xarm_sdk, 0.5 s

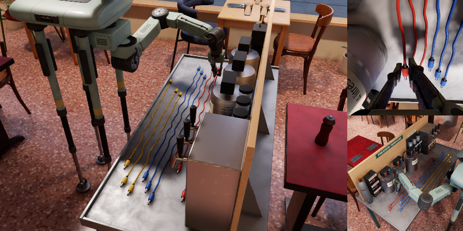R 658 263 66, 8 21 -97, -99 7 -7, 15. Base. Camera 880 -1229 922, -24 75 -62, 95 31 0
arm.set_servo_cartesian([657.6, 262.8, 65.8, -176.0, 12.4, -93.4])
arm.set_gripper_position(109)
base.move(0.0, 0.0, 0.0)

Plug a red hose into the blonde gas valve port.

arm.set_servo_cartesian([672.2, 307.7, 71.2, -177.8, 12.8, -127.4])
arm.set_gripper_position(3)
base.move(0.0, -0.1, 0.0)
